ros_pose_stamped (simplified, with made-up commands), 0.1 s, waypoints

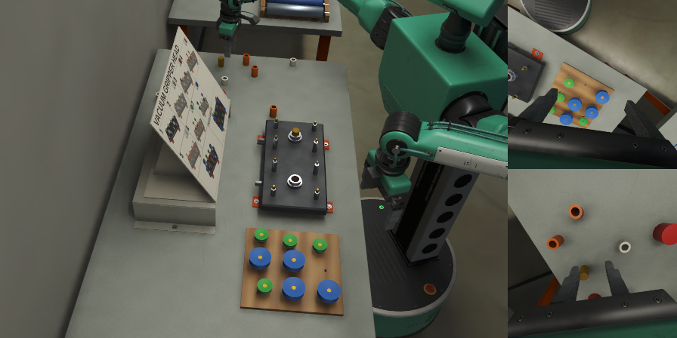R 521 -525 88, -1 0 -100, 54 84 0, 42. L 425 380 264, 0 0 -100, 0 100 0, 110. Base. Camera 945 1016 1151, -23 -65 -72, -96 28 5
right_pose: {position: {x: 0.5208, y: -0.5253, z: 0.0877}, orientation: {x: -0.281, y: -0.960, z: 0.000, w: 0.004}}
right_gripper: {position: 0.0415}
left_pose: {position: {x: 0.4245, y: 0.3799, z: 0.2644}, orientation: {x: 0.000, y: -1.000, z: 0.000, w: 0.001}}
left_gripper: {position: 0.1100}
base: {forward: 0.0000, left: 0.0000, turn_left: 0.000}

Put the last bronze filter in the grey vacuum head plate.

right_pose: {position: {x: 0.5304, y: -0.5704, z: 0.0647}, orientation: {x: -0.309, y: -0.951, z: 0.002, w: 0.000}}
left_pose: {position: {x: 0.4246, y: 0.3800, z: 0.2643}, orientation: {x: 0.000, y: -1.000, z: 0.000, w: 0.000}}
base: {forward: 0.0001, left: -0.0002, turn_left: 0.001}
